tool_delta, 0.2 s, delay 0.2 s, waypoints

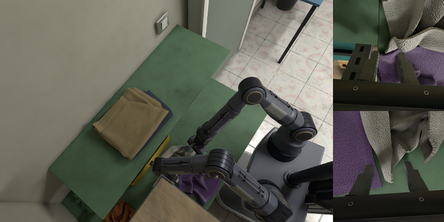R 30 1258 275, -27 94 -20, -59 0 81, 50. L -76 1231 128, 23 96 -16, 59 0 81, 31. Base. Camera 2070, -9 91 40, 100 10 0

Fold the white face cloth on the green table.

R497500507500500500500 L495498505501499500500 B500500500
